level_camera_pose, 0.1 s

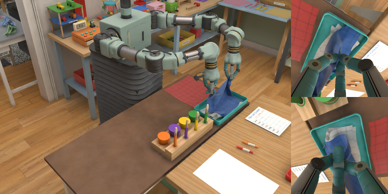R 342 870 1237, 11 99 -11, 10 10 99, 16, tips 0 5 139, -16 0 132, 23 -15 127. L 479 859 1372, 3 98 -19, 97 1 24, 0, tips 0 7 147, 8 -5 149, -6 -1 148. Base. Camera 1009, -1 59 81, 100 1 0
R586717559511599489510510599016t500500500i500500500m500500500 L620715593503598481597501524000t500500500i500500500m500500500 B500500500

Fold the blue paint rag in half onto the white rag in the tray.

R584720561508599491510508599017t500506496i503493501m498503503 L618717595501599484597503524013t500484491i477513485m522510485
